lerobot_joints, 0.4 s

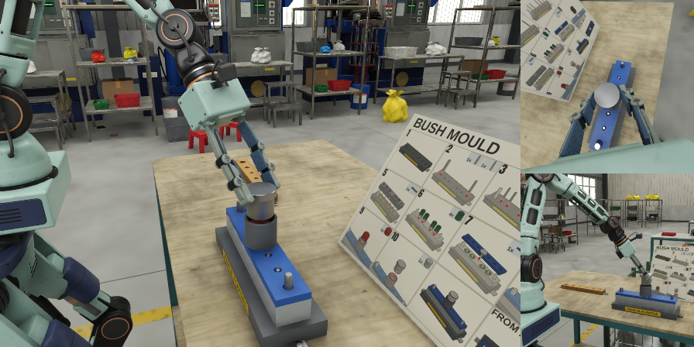R joints -15 17 -49 120 -14 17 -137, 457 -326 185, 30 -50 -81, -87 -50 -1, 53. Torso joints 353. Base. Camera 289 -852 431, 29 88 -38, 95 -32 -1
{"j1.pos": -14.9, "j2.pos": 17.2, "j3.pos": -49.0, "j4.pos": 120.4, "j5.pos": -14.0, "j6.pos": 17.0, "j7.pos": -136.8, "grip.pos": 38, "t1.pos": 352.7, "forward.pos": 0.0, "left.pos": 0.0, "turn_left.pos": 0.0}

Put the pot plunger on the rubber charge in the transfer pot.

{"j1.pos": -14.0, "j2.pos": 19.1, "j3.pos": -48.2, "j4.pos": 121.8, "j5.pos": -13.8, "j6.pos": 13.8, "j7.pos": -136.0, "grip.pos": 32, "t1.pos": 353.0, "forward.pos": 0.0, "left.pos": -0.2, "turn_left.pos": 0.0}
